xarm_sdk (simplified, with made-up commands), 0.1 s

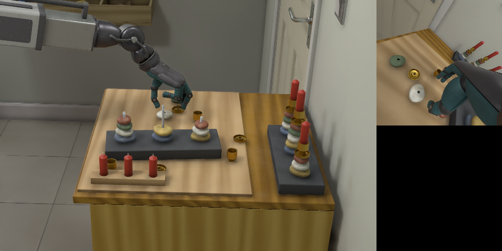R 729 101 870, -1 -1 -100, 100 -9 -1, 59, tips 15 10 122, 24 84 123, 6 84 123, -8 31 78, -18 32 69. Base. Camera 572 -1483 1667, 12 87 -48, 99 -12 3
arm.set_servo_cartesian([728.9, 100.7, 869.5, -179.6, 0.6, 85.1])
arm.set_gripper_position(538)
arm.move_thumb(14.9, 10.4, 122.2)
arm.move_index(23.7, 84.5, 123.0)
arm.move_middle(6.5, 84.2, 123.0)
arm.move_ring(-8.4, 31.0, 78.0)
arm.move_little(-18.0, 32.3, 69.5)
base.move(0.0, 0.0, 0.0)

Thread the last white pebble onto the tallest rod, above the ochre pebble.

arm.set_servo_cartesian([718.1, 127.4, 857.6, -179.7, 0.6, 81.1])
arm.set_gripper_position(539)
arm.move_thumb(14.6, 10.3, 122.2)
arm.move_index(23.7, 84.9, 123.0)
arm.move_middle(6.5, 84.4, 123.0)
arm.move_ring(-8.4, 30.9, 77.9)
arm.move_little(-18.0, 32.1, 70.7)
base.move(-0.1, 0.1, 0.0)
